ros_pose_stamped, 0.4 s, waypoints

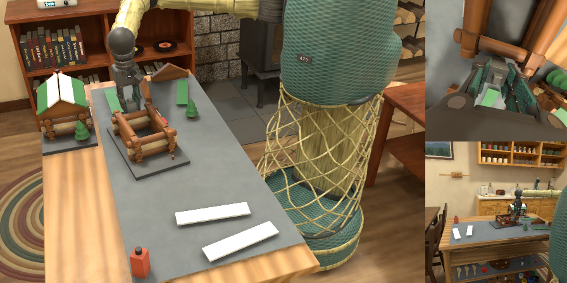R 697 -381 103, 0 0 -100, 92 -38 0, 31. Base. Camera 1498 678 851, -62 -53 -57, -65 76 -1
pose: {position: {x: 0.6970, y: -0.3814, z: 0.1027}, orientation: {x: -0.831, y: -0.556, z: 0.001, w: 0.001}}
gripper: {position: 0.0311}
base: {forward: 0.0000, left: 0.0000, turn_left: 0.000}

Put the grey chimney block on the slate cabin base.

pose: {position: {x: 0.6968, y: -0.3819, z: 0.0941}, orientation: {x: -0.828, y: -0.560, z: 0.000, w: 0.001}}
gripper: {position: 0.0214}
base: {forward: 0.0001, left: 0.0000, turn_left: 0.000}
